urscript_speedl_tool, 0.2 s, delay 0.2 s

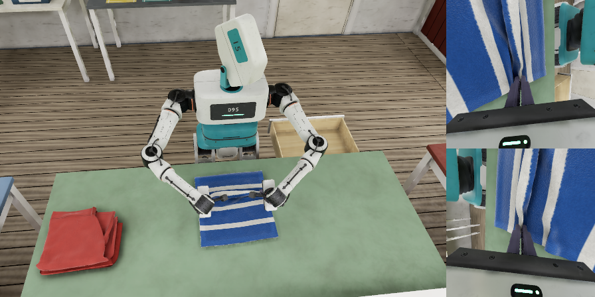R -76 1299 828, -7 79 61, 9 62 -78, 5. L 203 1299 863, -8 78 62, -9 -62 78, 5. Base. Camera 2125, 1 75 66, 100 -1 0

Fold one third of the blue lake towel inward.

speedl(in_tool([0.000, -0.003, -0.009, 0.00, 0.00, 0.00]), a=5) # right
rq_move(219) # right
speedl(in_tool([0.000, 0.004, -0.011, 0.00, 0.00, 0.00]), a=5) # left
rq_move(220) # left
set_base([0.000, 0.000, 0.00])
